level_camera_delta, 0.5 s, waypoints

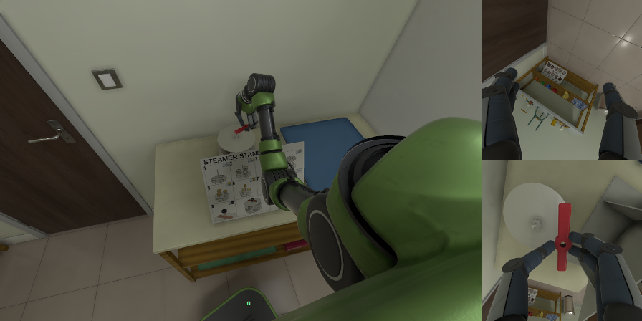R 21 612 682, 0 100 0, 69 -1 -72, 18, tips 0 -17 145, 12 18 146, -12 16 146. L -759 699 23, -53 81 25, 31 46 -83, 126, tips 0 75 145, 12 -74 147, -12 -74 147. Base. Head -33 51. Camera 869, 0 78 62, 100 0 0

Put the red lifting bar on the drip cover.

R458543550501530500485t500508497i500491497m500494498 L500500500 B500500500 E499500
